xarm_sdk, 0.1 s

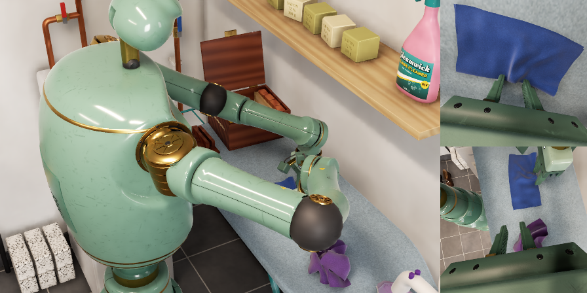R 367 -209 1009, 9 43 -90, 99 4 12, 26. L 487 -38 893, -2 -1 -100, 5 100 -1, 38. Base. Camera -268 -1173 2016, 33 75 -58, 91 -41 -1
right.set_servo_cartesian([367.2, -208.5, 1008.9, 172.6, -24.9, 95.5])
right.set_gripper_position(199)
left.set_servo_cartesian([487.0, -38.4, 892.8, -179.3, -0.9, 177.4])
left.set_gripper_position(293)
base.move(0.0, 0.0, 0.0)

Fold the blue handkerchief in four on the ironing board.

right.set_servo_cartesian([367.6, -208.6, 1008.7, 172.6, -24.9, 95.4])
left.set_servo_cartesian([487.4, -38.3, 891.6, -178.6, -0.7, 177.4])
left.set_gripper_position(270)
